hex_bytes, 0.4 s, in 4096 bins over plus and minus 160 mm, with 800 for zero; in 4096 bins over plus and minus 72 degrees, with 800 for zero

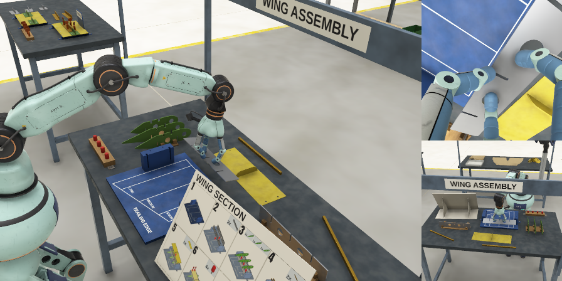R -17 834 1187, -21 97 -12, 84 24 49, 38, tips 0 -4 144, 34 18 145, -34 19 145. Base. Camera 939, 0 54 84, 100 -1 0

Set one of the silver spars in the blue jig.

8017DB760800800800D61800800800800800800800800800800800800
